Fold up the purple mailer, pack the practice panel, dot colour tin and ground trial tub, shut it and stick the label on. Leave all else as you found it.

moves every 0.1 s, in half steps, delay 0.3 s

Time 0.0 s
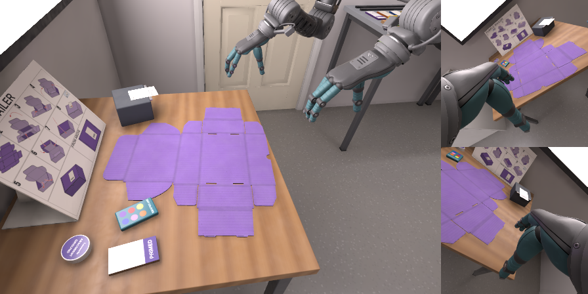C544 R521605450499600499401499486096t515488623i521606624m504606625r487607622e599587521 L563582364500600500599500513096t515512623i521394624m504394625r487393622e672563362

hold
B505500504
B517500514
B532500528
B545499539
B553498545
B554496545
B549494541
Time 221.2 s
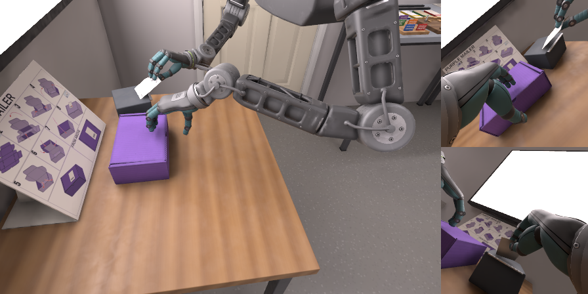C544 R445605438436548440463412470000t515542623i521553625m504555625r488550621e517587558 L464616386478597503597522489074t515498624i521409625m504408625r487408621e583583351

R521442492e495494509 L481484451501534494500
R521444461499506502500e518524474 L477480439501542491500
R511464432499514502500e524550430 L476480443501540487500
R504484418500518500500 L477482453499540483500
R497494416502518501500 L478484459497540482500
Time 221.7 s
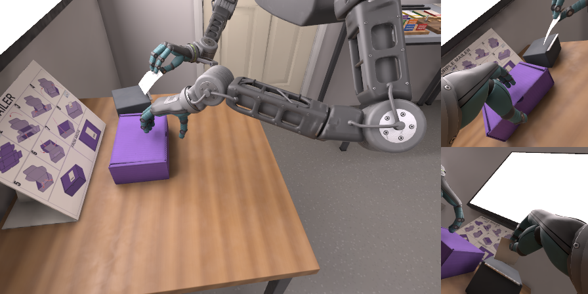C544 R448597437435548440463412470000t515542623i521553625m504555625r488550621e504582562 L462614380481598506594520473074t515498624i521409625m504408625r487408621e579577341

R497500416502516501500 L478486463497540482500
R499500415502516501500 L477486465496540483500
R498500412502518501500 L474486465493540484500
R498500412502518501500 L473488467489540484500
R497502414502518501500 L474488470488538485500
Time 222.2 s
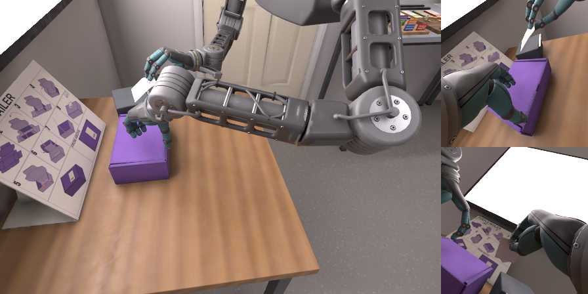C544 R448594415426547452459412476000t515542623i521553625m504555625r488550621e510596537 L457610368500600508580505440074t515498624i521409625m504408625r487408621e563565330

R497504416502516501500e489498395 L475488473488536485500
R501518426500514500500e475490412 L484492481492524490500
R499532441500512500500e469486429
R499526467e477488460
R501512491t500505499i500494498m500497499e491496488
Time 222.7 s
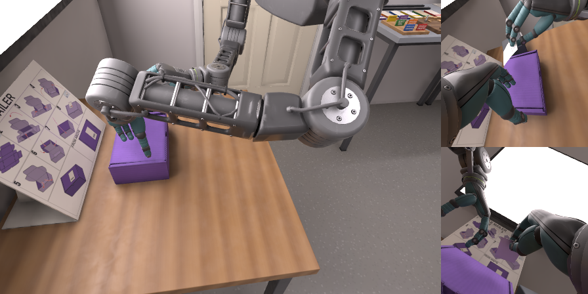C544 R447595391419547465457412482000t515542623i521553625m504555625r488550621e512599506 L450606359515599496553488416074t515498624i521409625m504408625r487408621e543563332

Re499500502 L499500502500500500500
hold
R501500498 L500500500
R504514500t500504499i499496499e487498502
R507532504501500503500t500503499m501498499e475496506
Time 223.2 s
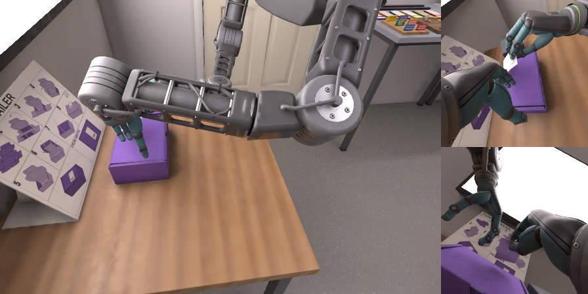C544 R447599386417547469456412483000t515542624i521553625m504555625r488550621e508597496 L450606358516599495552487415074t515498624i521409625m504408625r487408621e540562332

R510538506500500504500i499497499e481498505
R516536505497500505500t501502499i500497499e494500501
R520534503497500505500m500499500e492498498
R518534502499500506500i500498499e485494493
R509524501e487494494
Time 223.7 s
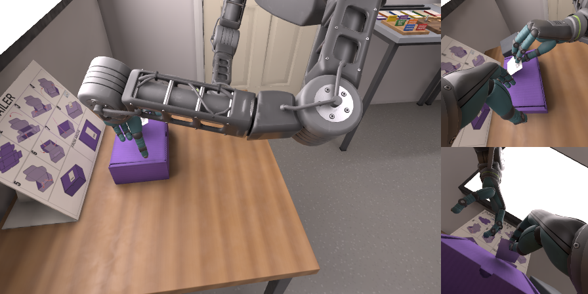C544 R449606387416544468459410484000t515541624i521553625m504554625r488550621e504597497 L450606359516599495552487415074t515498624i521409625m504408625r487408621e540563332

R503508499499500502500
Rr500501500
R503500499
hold
hold
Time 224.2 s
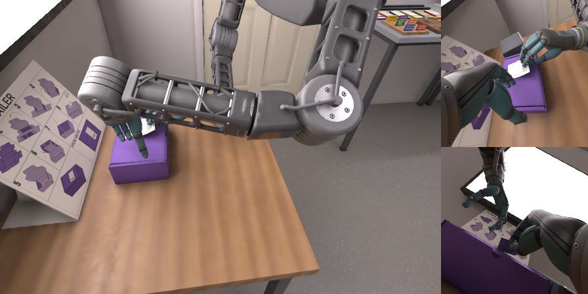C544 R451611387415541468462409485000t515541624i521553625m504554625r488550621e502596496 L450606358516599495552487415074t515498624i521409625m504408625r487408621e540562332

R500502500 L493500526498504503500
R498506499 L488502554496508507500
R499508502 L487504567498512508500
R499508502e489496495 L489508564498512508500
R501508498e484494495 L493516554496514510500
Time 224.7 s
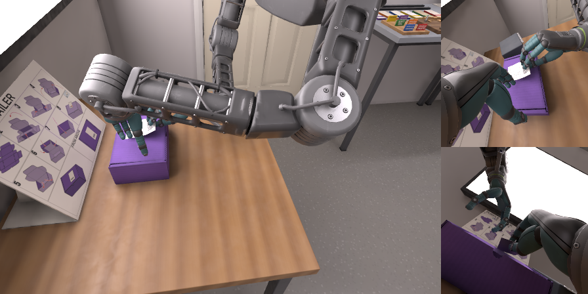C544 R452612387415541468462409485000t515541624i521553625m504554625r488551621e502596496 L449607364513599493550487414074t515498624i521409625m504408625r487408621e539564334

R498506499500502500500e487496494 L497524543495516511500
R500504500e493498496 L500526526496510507500
R500502500 L500522507
L501520498
L501522498
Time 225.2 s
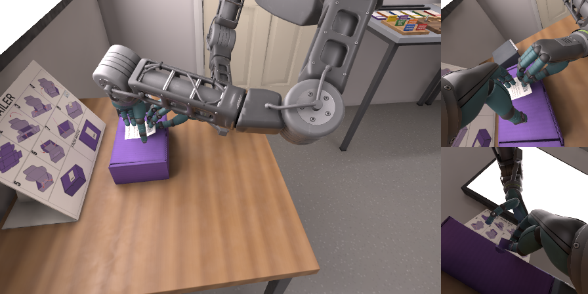C544 R451613387414541468462409485000t515541624i521553625m504554625r488551621e500595495 L447611377504599489540488409074t515498624i521409625m504408625r487408621e537567337

L502522501
L502522501i501499501
L504522498
L506520499i500497501
L506520499497500498500
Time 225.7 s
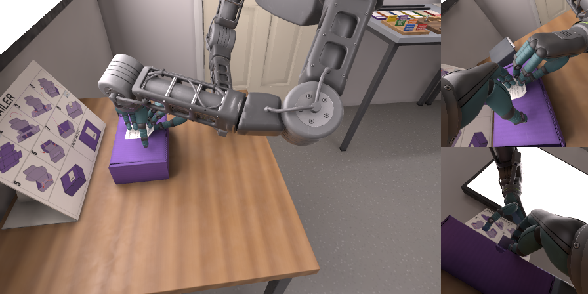C544 R451614387414541468462409485000t515539624i521553625m504554625r488551621e499595495 L447615377503599489540489409073t515498624i521411625m504409625r487408621e538568338

Li499496500
Lm499499501
Rt500504499i500499500
Rt500501500 Li499495500
R502496501t500499500i500501500m500501500r500501500
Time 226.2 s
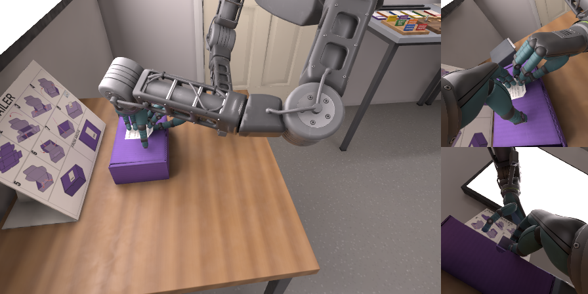C544 R451614386414541468462409486000t515538624i521553625m504554625r488551621e499595495 L446615377502600491539491408073t515498624i521411626m504409625r487408621e538569338

R501496503t500497500i500503500m500504500r500504500 Li499494499
R502496504500498500500t501495500i500506500m500506500r500506500
R510498506500494500500t501494499i500507500m500507500r500508500
R520498510500488500500t501495499i500506500r500508500 Li499494499
R526500511500484500500 L504518500
R534502514500484500500
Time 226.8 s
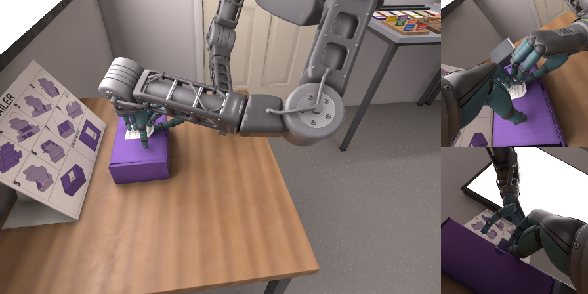C544 R451613386415541467462409485010t515532625i521557625m504558625r488555621e499595495 L447615377502600491539491408074t515498624i521410626m504409625r487408621e538569338

R537502513501484498500m500501500 Lm498498502
R538500519501482498500t500501498 L507518500494496494500i499500500m498497502
R537488544501478498500 L501514498496490491500i500502500m498496502
R539474573501476498500t500503498e473494605 L497510498499482486500i500503501m497495503
R532462590502482497500t500506499e471486612 L498508503502478482500i500503501
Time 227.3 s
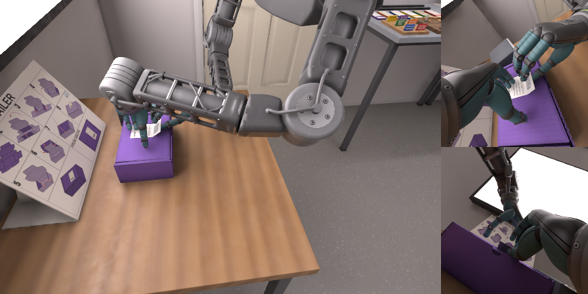C544 R456612388420541456464409480019t515528625i521562625m504562625r488562621e497596503 L447615377502600491539491408075t515498624i521404625m505411624r487408621e538569338

R517456588505490496500t499506499e479480602 L499508502501480484500i500503500m497495502
R505452580506494494500 L511510497497494493500
R501450578504494493500t500502500 L525512497493508503500m498492501
R504452578504496493500t500501501 L532512501492514505500
R505452580506496494500t500500501 L539512505493512503500
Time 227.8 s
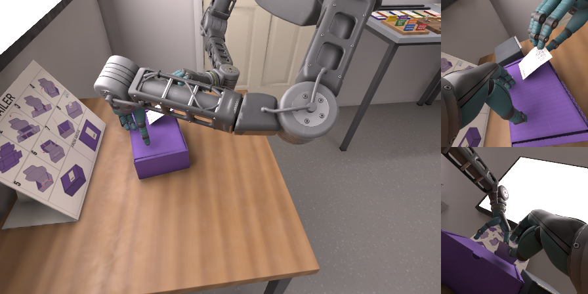C544 R463602409430546446464411472015t515533623i521562625m504562625r488562621e491592532 L447614378511599494549490414074t515498624i520409625m503410626r487408621e537569339

R505452580506496494500t500499501e486450583 L539512505496510502500m501498501
R506456574504496493500t500499501e487448574 L539512505497508501500m501500501
R503474544t500499501 L537512504496506500500m502502501
L537512504496506500500m502503501
R503500499t500499500 L528512501m503504501
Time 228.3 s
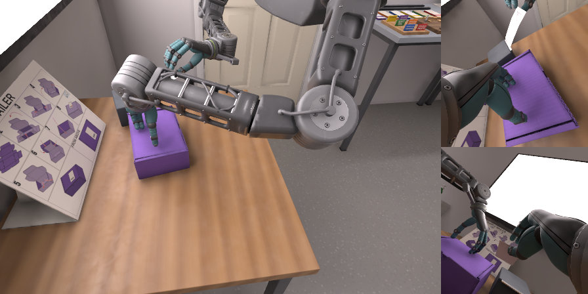C544 R464590428435552445460415466015t515533624i521562625m504562625r488562621e489583551 L453615378504600491542490410077t515498624i520409625m500404626r487408621e543569336

Lm503505501
Rt501499500 Lm504506501
Lm504506500
Lm504506500
hold
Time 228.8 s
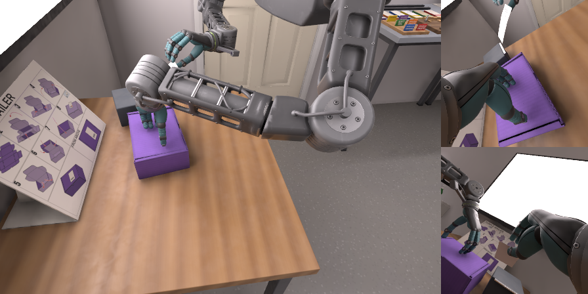C544 R464588432436553445460415466016t515531625i521562625m504562625r488562621e488579557 L458615379501599490540490409076t515498624i520409625m502405626r487408621e549568334

R503502499
R503502499t500500499 Lm501504501
hold
R503502499
hold
Rt499500500
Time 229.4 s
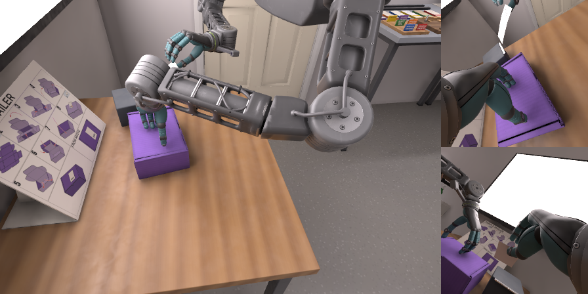C544 R464588432435553445460415466016t515531625i521562625m504562625r488562621e488579557 L458615379502599490540490409074t515498624i520409625m505409625r487408621e549568334

R503500499
Lm500504501
hold
Rt500500501
Rt500498500i500495500m500496500r500496501 L507504497
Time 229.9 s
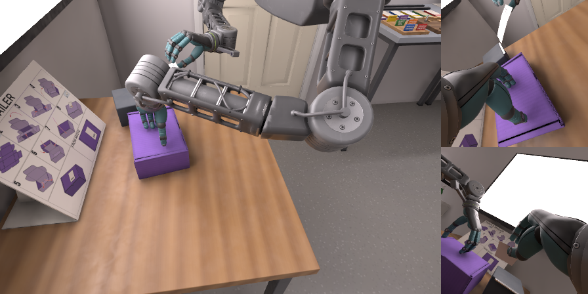C544 R464588432435553445460415466016t515531624i521562625m504562625r488562621e488579557 L458615379502599490540490409074t515498624i520409625m505409625r487408621e549568334

L507494497m500503500
Rt500499500i500495500m500496500r500496500 L504486498
Ri500495500m500496500r500494500 L500478500m499499500
R495502485500502500500i500495500m500496500r500494500 L502476485498494499500m499497500
R490508459499504502500i500495500m500496500 L510476457499484497500
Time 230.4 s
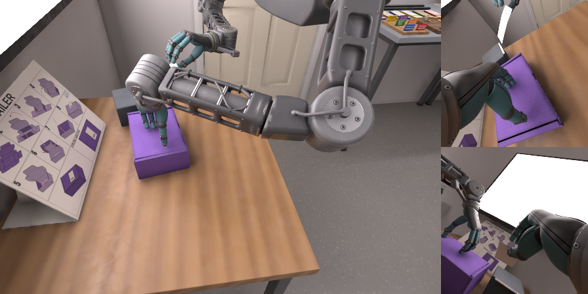C544 R464588432436553445460415466014t515530624i521559625m504560625r488560622e488579557 L459615379503599489539489409073t515498624i520409625m505412626r487408621e549568334

R488510436498506503500i500496500m500495500r500496500 L515478434501478498500
R486510431498508503500i500497500m500495500 L515480427501474498500
R484510434499508502500t501506499i500498499m500500499r500496500 L512484446501480498500m500499500
R482510437499508502500
R483510436499508502500t501507499i500497499m500501500r500496499e499524425 L501500498500498500500
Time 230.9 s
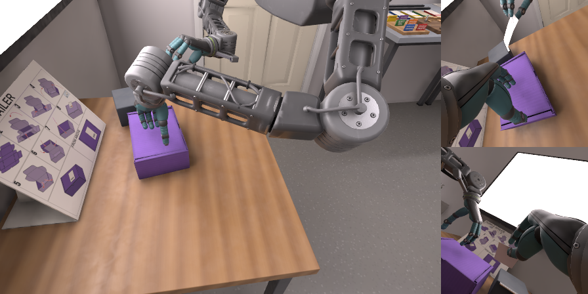C544 R462590422433552447460414468008t515529624i521552626m504553625r488552622e489587544 L461608369506599490550488414074t515498624i520409625m504409626r487408621e555563329

R486512435498508503500e499518425
R486512435498508503500
R486512435499508502500t500502500m500499500
R486522442499506502500m500499500 L500500500
R490536456499504502500
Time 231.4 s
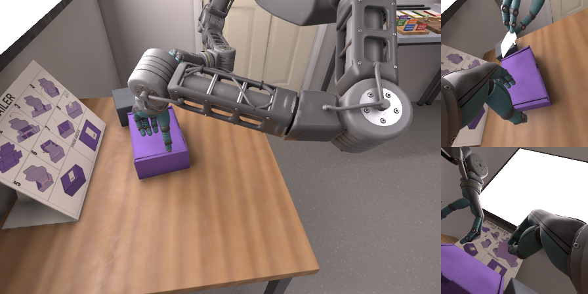C544 R458592406428549451460413472000t515536623i521549625m504553625r488547621e489592528 L462607364507599490556488418074t515498624i520409625m504409626r487408621e557561328

R495536474t500502499i500498499m500499500
R499518490m500499500
R501504498500500500500t500503499
hold
hold
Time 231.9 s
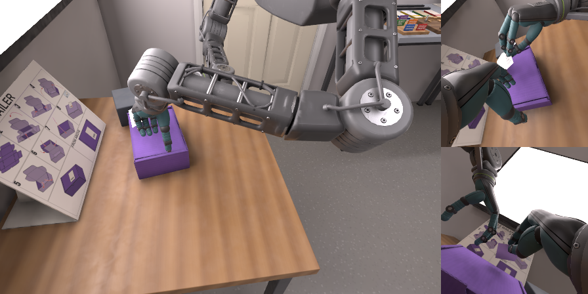C544 R455600392425547454460412475000t515536624i521548625m504551625r488547621e491594512 L462607364507599490556488418074t515498624i520409625m504409626r487408621e557561328

hold
R499500502
R496500502
hold
hold
